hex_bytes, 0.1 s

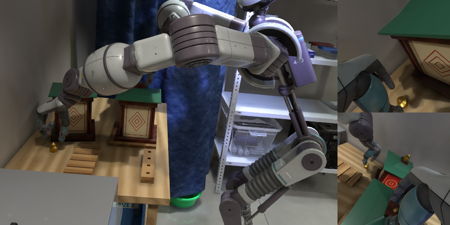R -79 372 1280, 0 100 1, -100 0 -1, 31, tips 21 31 153, 29 82 155, 6 82 154. L -367 546 1094, 1 100 0, 97 -1 -24, 26, tips 22 -26 153, 22 -91 154, 8 -54 93. Base. Camera 1410, 4 35 93, 100 -10 0

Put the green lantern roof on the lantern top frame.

7FE7FE80D800800800DD3800800800800800800800800800800800800800800800C86800800800800800800800800800800800800
